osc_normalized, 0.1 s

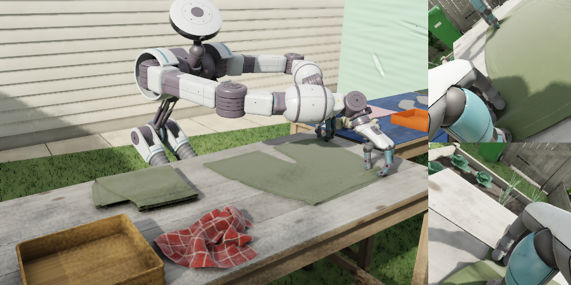R 1031 49 822, 1 0 -100, 97 -24 2, 34, tips 22 21 154, 30 75 155, 6 77 154. L 698 270 822, 0 0 -100, -94 35 0, 28, tips 21 -36 154, 30 -92 155, 6 -76 155. Base. Camera 1473 -1286 1383, -65 69 -33, 73 68 -2

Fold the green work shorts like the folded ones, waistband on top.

[0.003, -0.001, 0.000, 0.000, 0.000, 0.000, 0.53, 0.000, 0.000, 0.000, 0.000, -0.011, 0.001, 0.000, -0.009, 0.000, 0.002, 0.001, 0.000, 0.000, 0.000, 0.000, 0.68, 0.000, -0.012, -0.003, 0.000, 0.000, 0.000, 0.000, 0.011, -0.002, 0.000, 0.000, 0.000]
